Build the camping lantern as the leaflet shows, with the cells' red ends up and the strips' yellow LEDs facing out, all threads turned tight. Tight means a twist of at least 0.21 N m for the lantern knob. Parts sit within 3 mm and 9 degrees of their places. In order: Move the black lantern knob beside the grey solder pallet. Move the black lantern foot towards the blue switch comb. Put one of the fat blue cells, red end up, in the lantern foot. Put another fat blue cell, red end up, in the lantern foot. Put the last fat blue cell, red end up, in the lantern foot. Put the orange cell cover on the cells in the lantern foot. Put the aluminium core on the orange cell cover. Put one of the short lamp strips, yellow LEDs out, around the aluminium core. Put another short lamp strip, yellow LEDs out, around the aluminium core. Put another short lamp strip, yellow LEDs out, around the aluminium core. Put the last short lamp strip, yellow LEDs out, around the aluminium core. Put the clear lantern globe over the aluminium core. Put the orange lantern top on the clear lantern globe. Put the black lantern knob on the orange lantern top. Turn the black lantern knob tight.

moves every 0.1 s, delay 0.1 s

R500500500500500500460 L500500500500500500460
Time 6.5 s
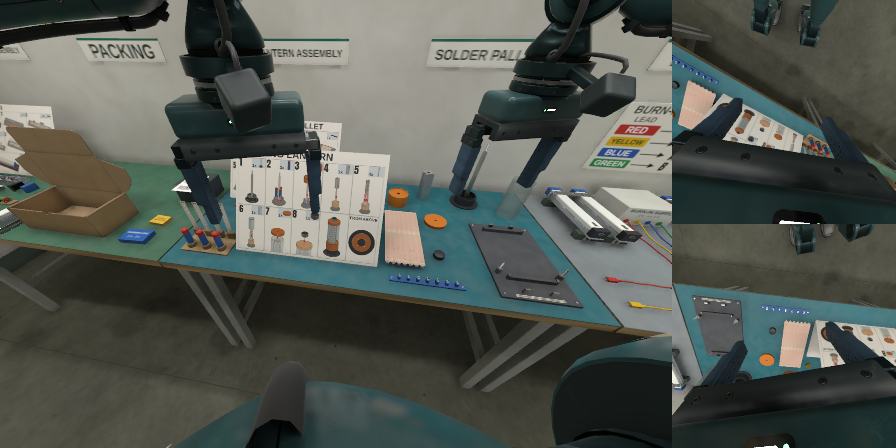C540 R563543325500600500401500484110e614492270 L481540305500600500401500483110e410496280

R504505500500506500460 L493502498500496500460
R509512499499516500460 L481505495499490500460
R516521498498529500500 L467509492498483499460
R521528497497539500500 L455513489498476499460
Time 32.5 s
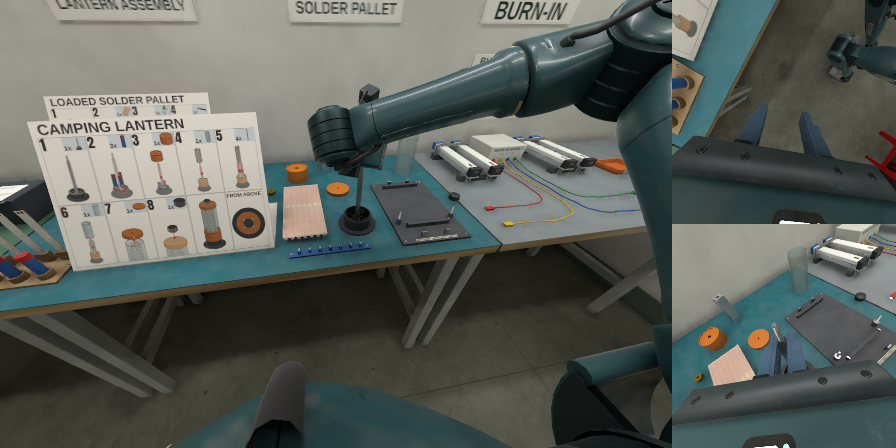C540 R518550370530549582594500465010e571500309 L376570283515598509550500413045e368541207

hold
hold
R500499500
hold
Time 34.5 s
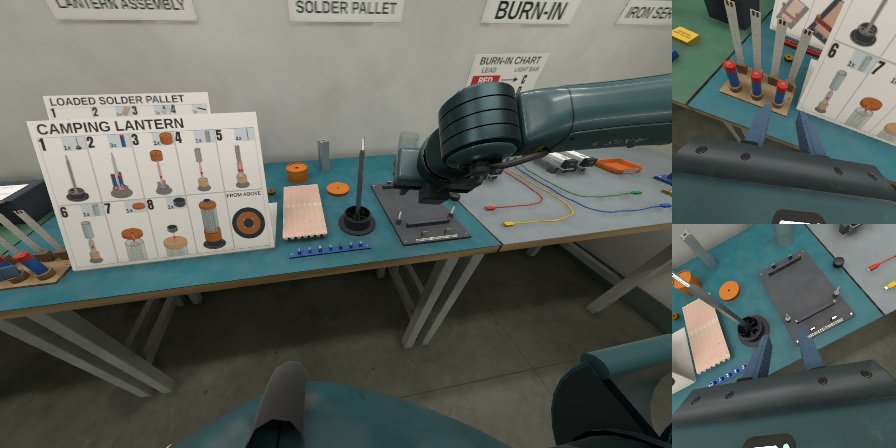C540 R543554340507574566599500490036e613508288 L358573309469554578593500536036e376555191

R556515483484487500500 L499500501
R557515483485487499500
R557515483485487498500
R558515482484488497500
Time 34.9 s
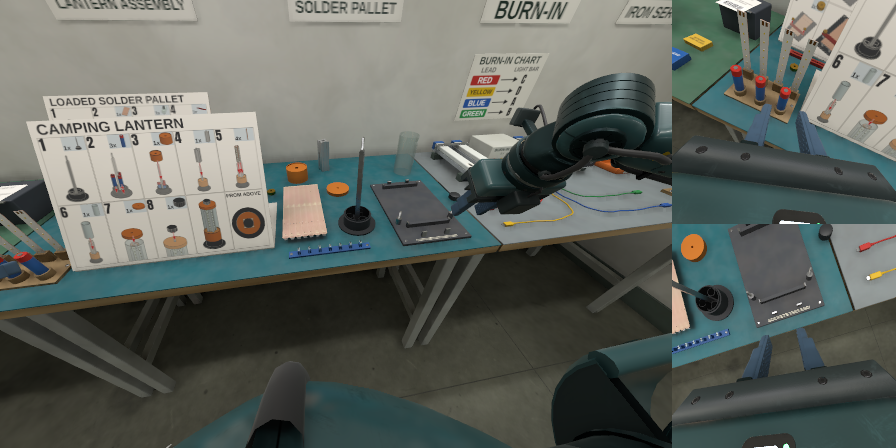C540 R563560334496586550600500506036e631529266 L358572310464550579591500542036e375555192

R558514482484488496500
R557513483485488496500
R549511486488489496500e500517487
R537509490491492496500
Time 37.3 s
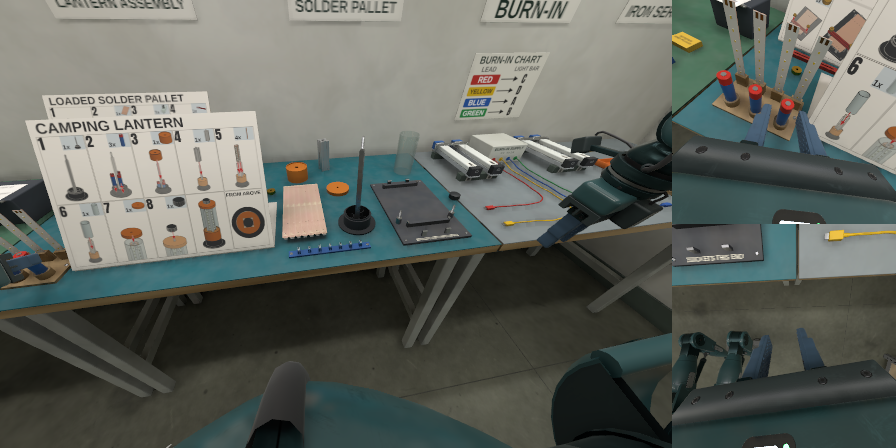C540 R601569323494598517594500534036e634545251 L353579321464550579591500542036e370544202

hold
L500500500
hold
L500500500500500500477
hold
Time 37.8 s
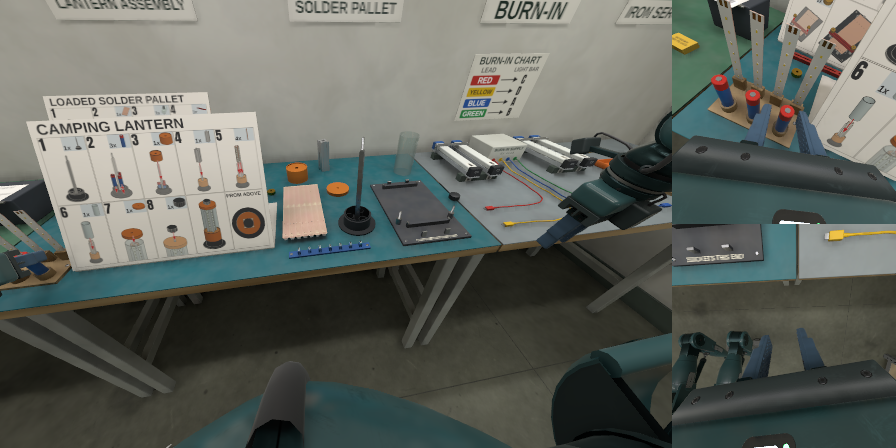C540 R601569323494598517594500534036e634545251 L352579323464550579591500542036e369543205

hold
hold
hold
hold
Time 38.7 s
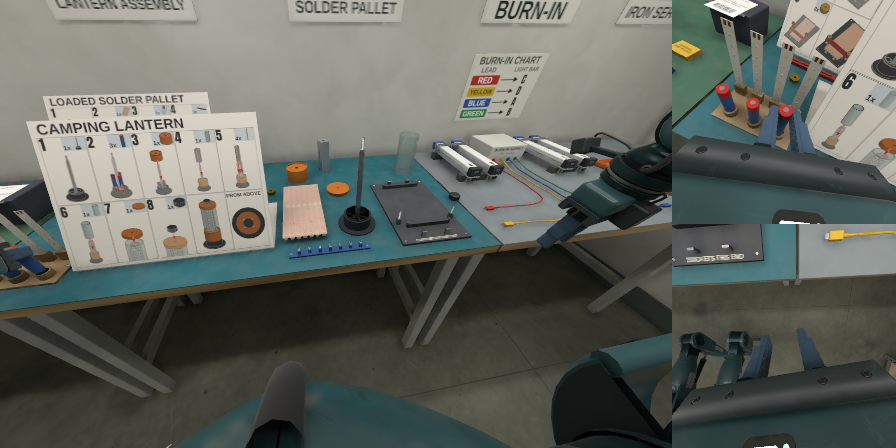C540 R601569323494598517594500534036e634545251 L352573323464550579591500542017e369543204

L528470506500503500500
L549477510500506500500
L559482512500508500500
L561483512500508500500
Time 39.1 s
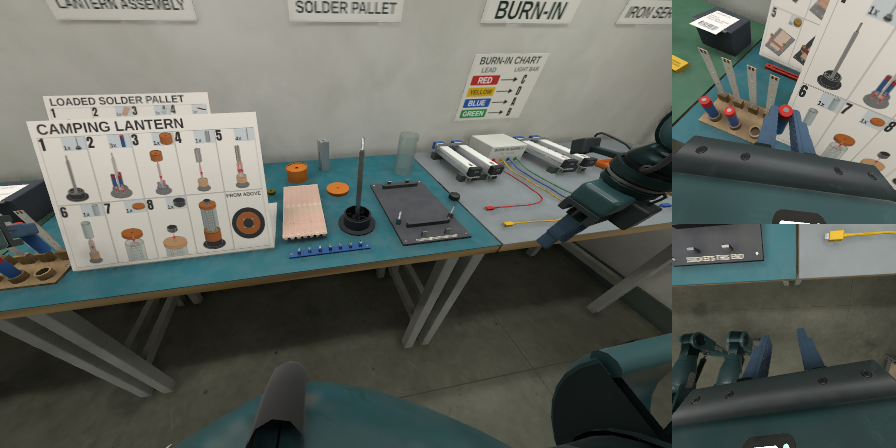C540 R601569323494598517594500534036e634545251 L366561326469550581593500536017e368541207

L561484512500508500500
L561484512500508500500
L560484511500508500500
L561483511500508500500e501473536
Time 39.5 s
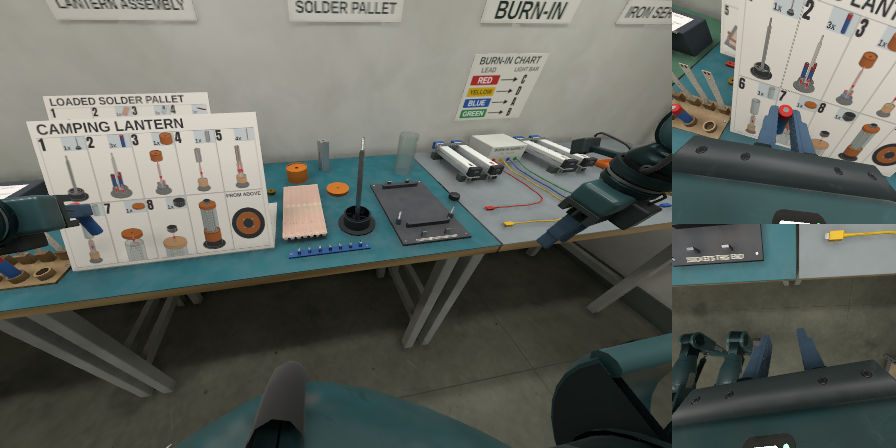C540 R601569323494598517594500534036e634545251 L392555330478550584597500525017e367535217

L561483512500508500500
L560482512500508500500
L561484511500508500500
L561484511501508500500e517470544
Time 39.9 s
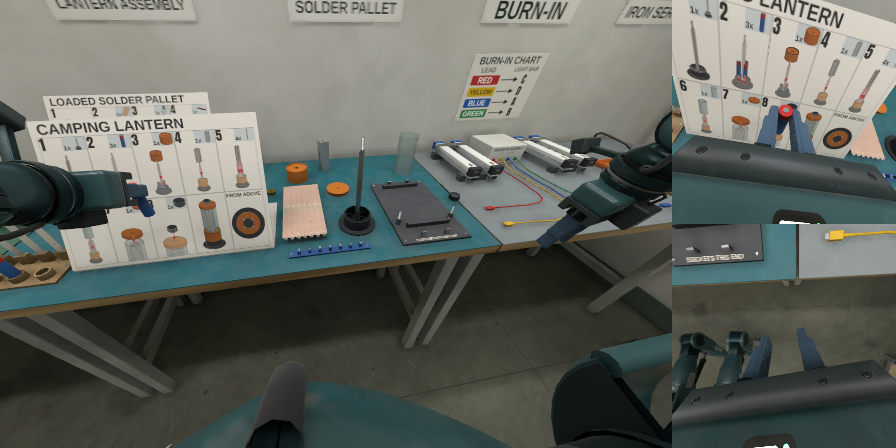C540 R601569323494598517594500534036e634545251 L418548335488550586599500514017e369523234

L560483511501508500500e521469542
L560483511500508500500e525471541
L561483511500508500500e528473540
L561483511500509500500e533475538
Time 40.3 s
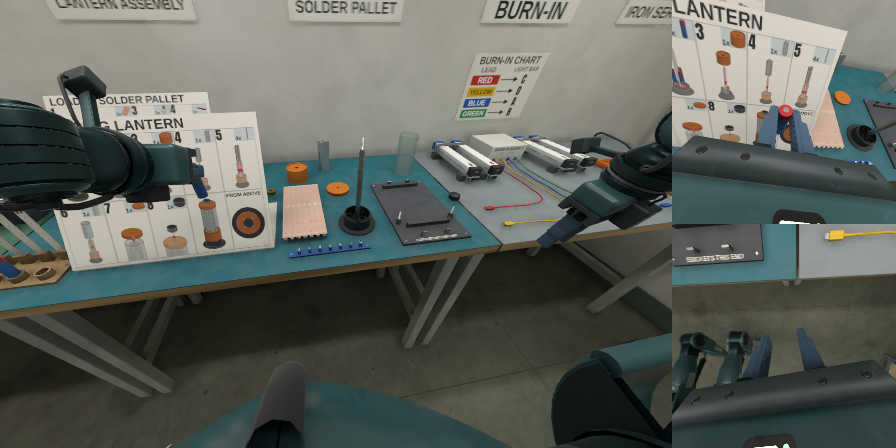C540 R601569323494598517594500534036e634545251 L444541339498550586600500502017e378510253

L561483511500509500500e535477535
L561483511500508499500e538480533
L561483511501508500500e540482530
L561483511501508500500e541484527
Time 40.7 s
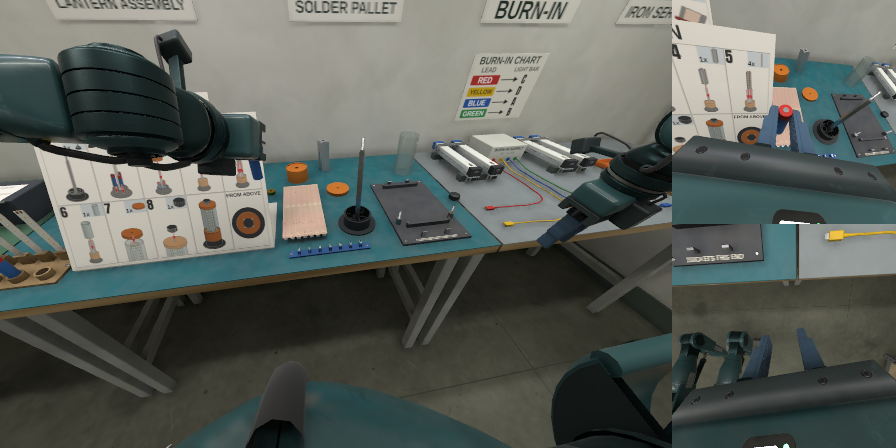C540 R601569323494598517594500534036e634545251 L467535343507551586600500492017e393500268

L560483511500508500500e542487524
L560483511500508500500e543489521
L560483510501508500500e544492519
L561483510501508499500e544494517
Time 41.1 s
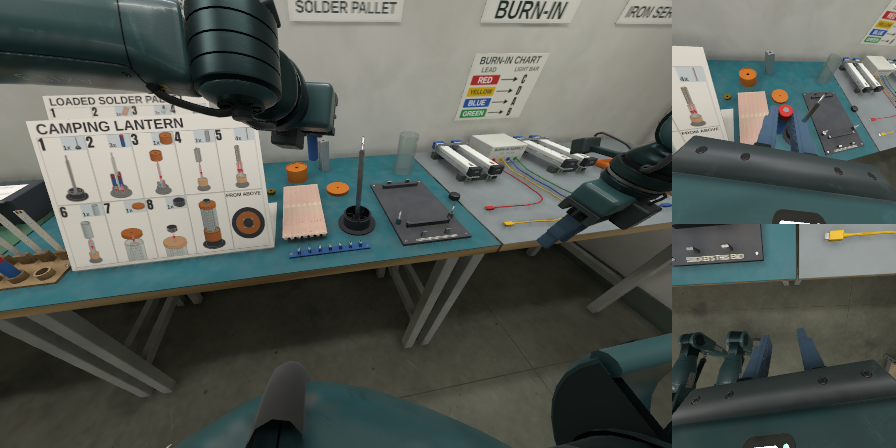C540 R601569323494598517594500534036e634545251 L497527348518551584598500479017e412494279

L559484510501508500500e544496514
L555484510501508500500e542498511
L543487508501506500500e533500507
L529491505500504499500e523501504
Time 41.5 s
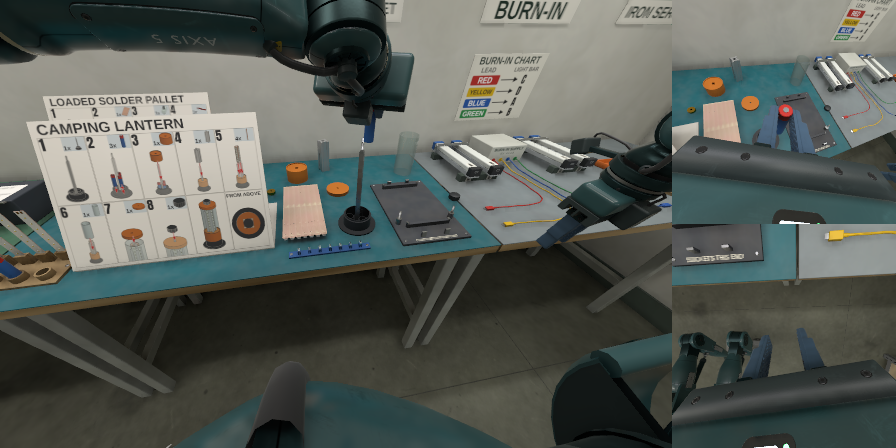C540 R601569323494598517594500534036e634545251 L521521351527550582595500468017e431492285

R500500500 L514496503
L504498501501501500500
hold
hold
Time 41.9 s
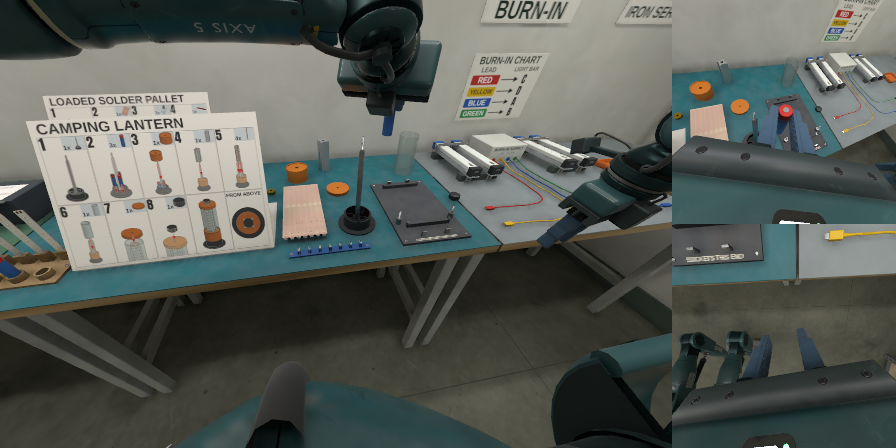C540 R601569323494598517594500534036e634545251 L527519352530550581594500465017e438492286

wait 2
L499500501
hold
L499500501
hold
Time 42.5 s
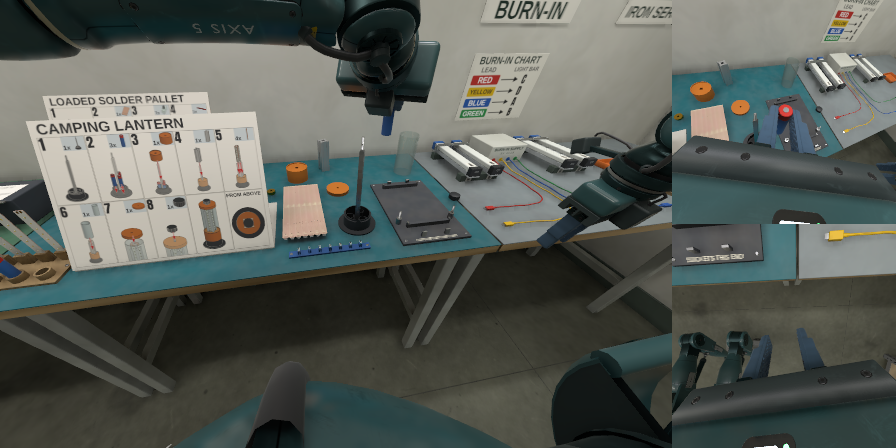C540 R601569323494598517594500534036e634545251 L526519353530550581594500465017e437492286

hold
L495500512
L490501524
R500500500 L486502533
L485504535
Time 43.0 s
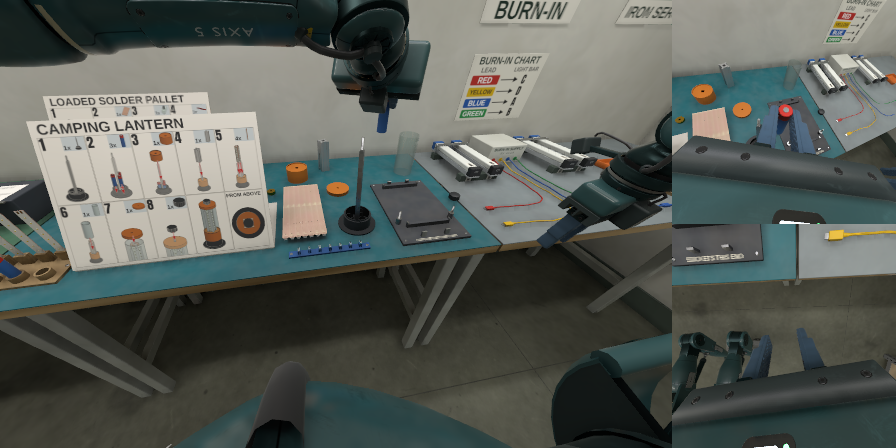C540 R601569323494598517594500534036e634545251 L524519358530550581594500466017e437494287

L489517527
L494531515
L498539505501500501500
L499542501e497513506
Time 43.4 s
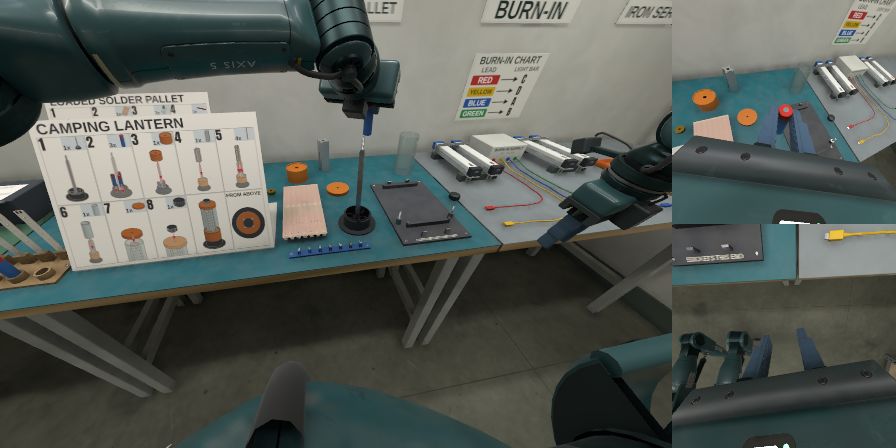C540 R601569323494598517594500534036e634545251 L520526369530550581594500465017e435501291

L500544500e497514506
L500543500e499518508
L501543500e500520508
L501543499e501521508
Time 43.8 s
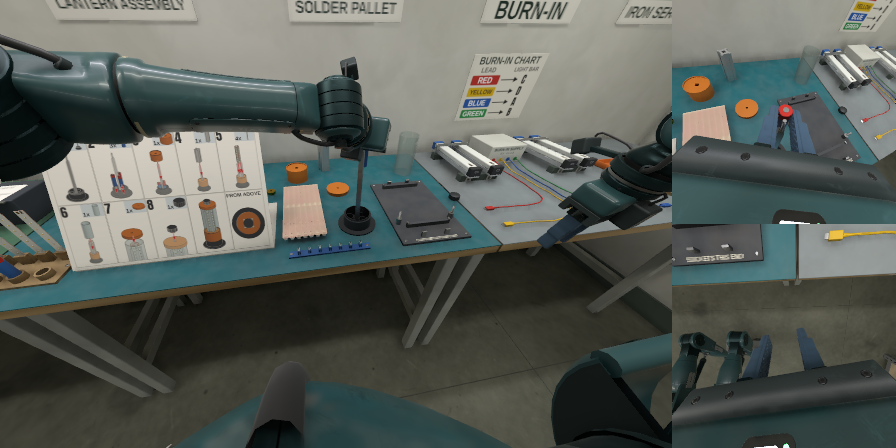C540 R601569323494598517594500534036e634545251 L520542369530549582594501465017e435508294

L501543499e502523508
L501541500e502523507
L501535500e503521506
L500526500e502515504
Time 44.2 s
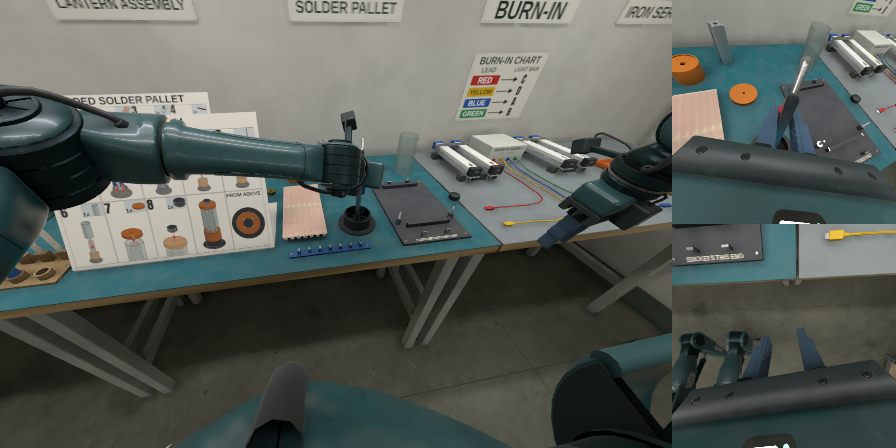C540 R601569323494598517594500534036e634545251 L520562369530549582594501466017e435517297

L500514500
L500504500
hold
hold
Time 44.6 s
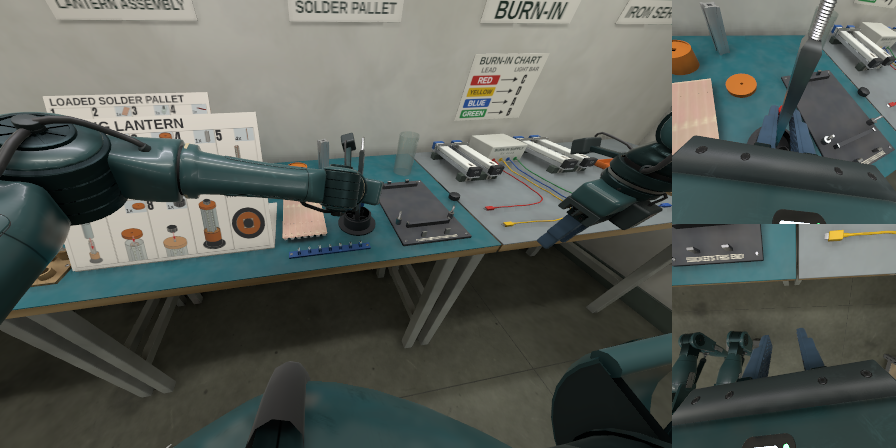C540 R601569323494598517594500534036e634545251 L521569369530549582594501466017e436521298

L499504500
L498508500
L498510500
L499510500
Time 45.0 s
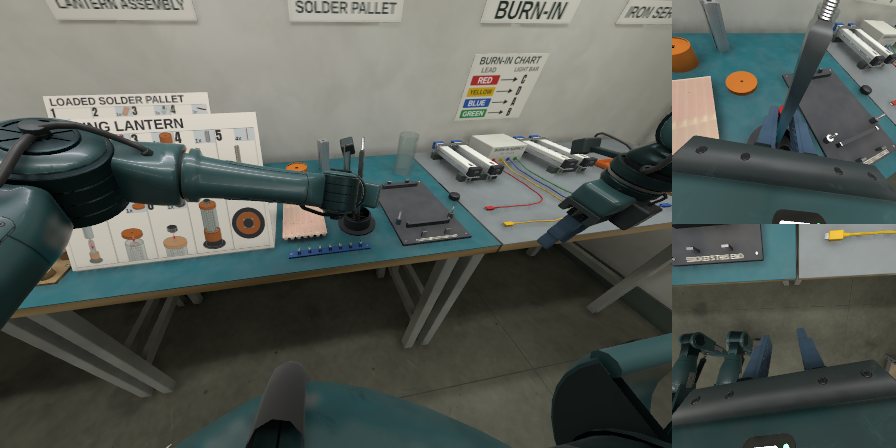C540 R601569323494598517594500534036e634545251 L520572369530549582594501466017e436522299

L500512500
L501514500
L500515499
L500514499
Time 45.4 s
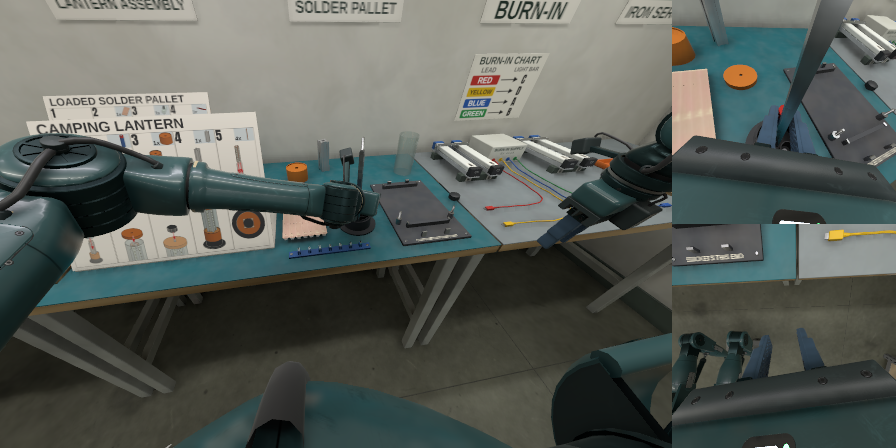C540 R601569323494598517594500534036e634545251 L520576369530549582594500466017e436526299

L500509500
hold
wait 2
L500501499
L500502499
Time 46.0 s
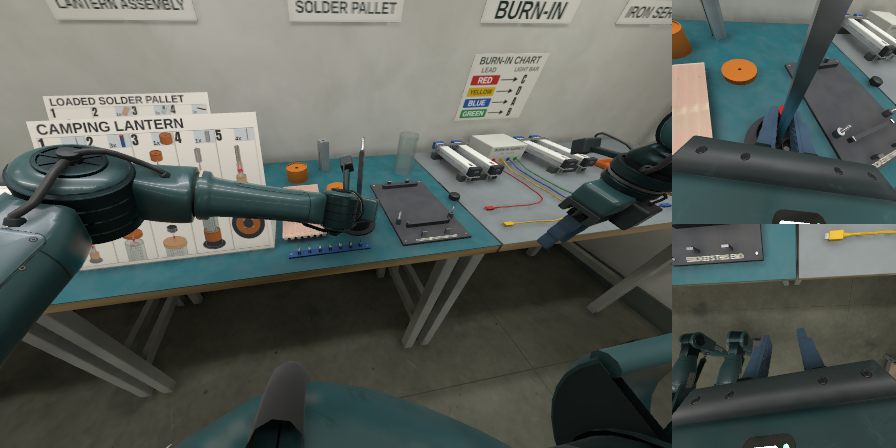C540 R601569323494598517594500534036e634545251 L520580369530549582594501466017e436529300

hold
hold
L500502499499500500510
hold
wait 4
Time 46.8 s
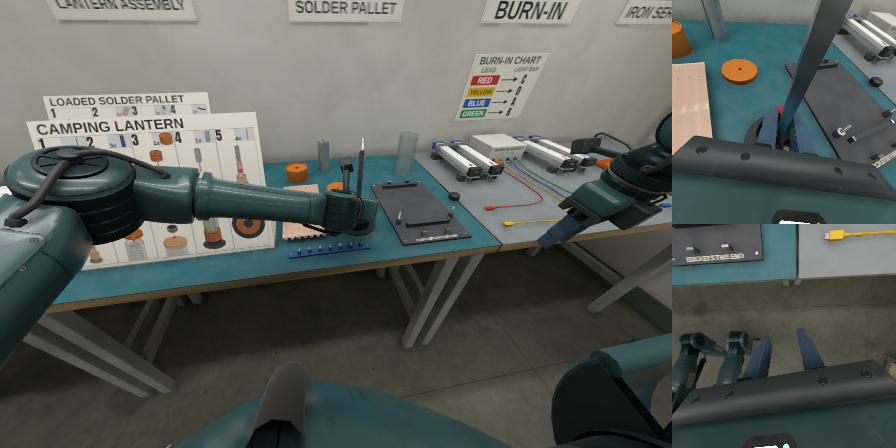C540 R601569323494598517594500534036e634545251 L520580369530549582594500466017e436529300

L500501500
hold
L498497495e498493499
L494492484
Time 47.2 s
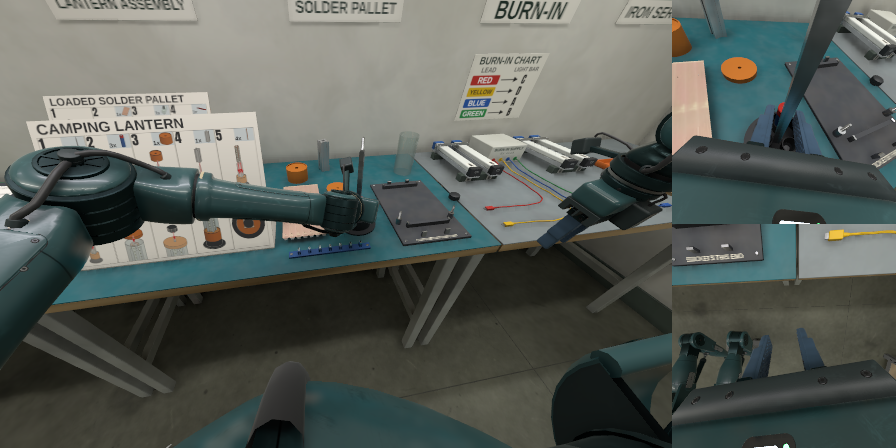C540 R601569323494598517594500534036e634545251 L520581369530550582594500466027e436529300

L488487474
L481485467499499500500
L468488469499497500500e468485490
L451493475500494500500e459488486
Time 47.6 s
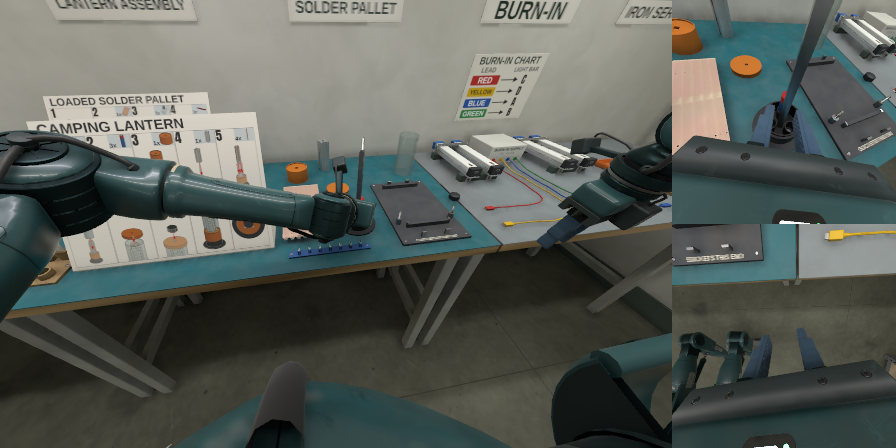C540 R601569323494598517594500534036e634545251 L516577361530550582594500466027e429524298

L439498481500492500500e453493482
L436500483499491500500e451496478
L436500483499491500500e452497474
L436500482500491500500e453498470
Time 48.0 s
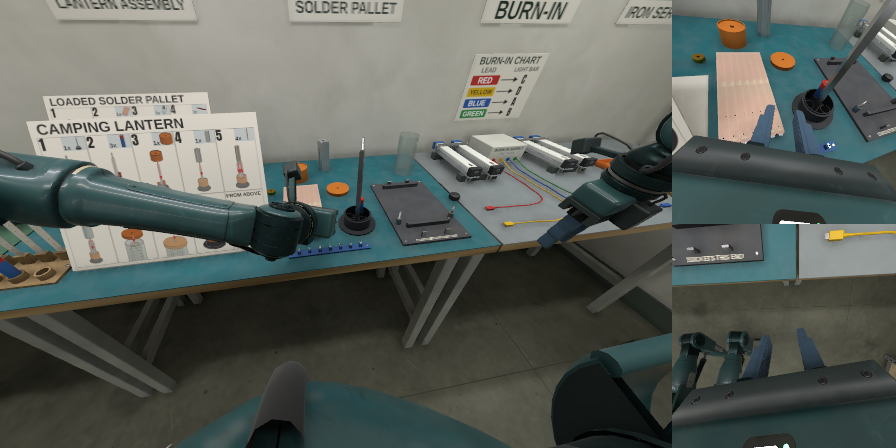C540 R601569323494598517594500534036e634545251 L492574350521550584597500476027e410521291

L435500482500491500500e453500465
L435500482500491500500e454501460
L436499482500491500500e457503456
L436499482499491500500e460505451
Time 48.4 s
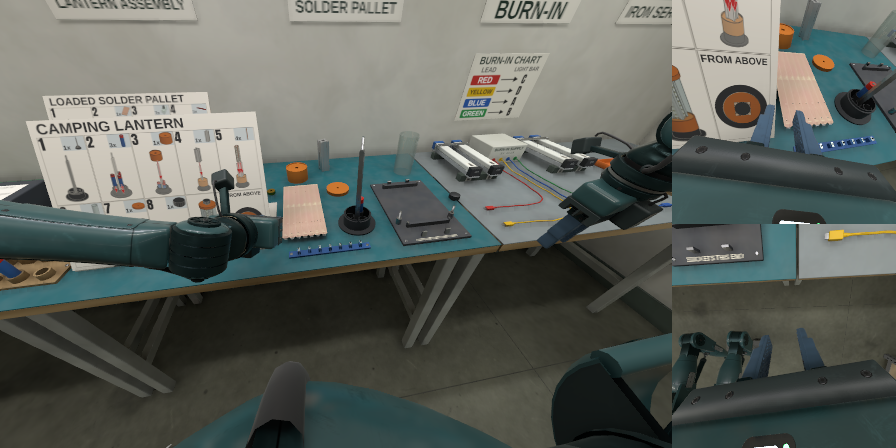C540 R601569323494598517594500534036e634545251 L465573343511550586599500488027e390520276

L436500482499491500500e462507445
L436500482500492500500e468512441
L437500482500492500500e471521436
L437500482500491500500
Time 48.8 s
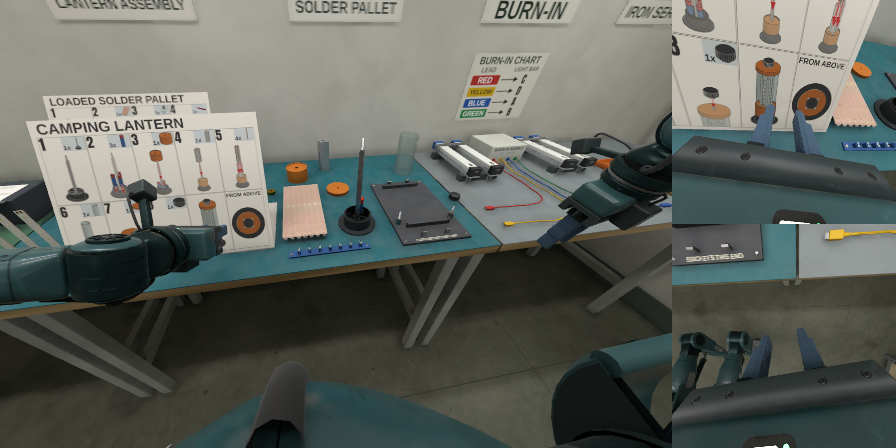C540 R601569323494598516594500534036e634545251 L437573336500550587600500500027e374524253

L436500481500491500500
L437499482500491500500
L437499482500491500500
L437499482500492500500
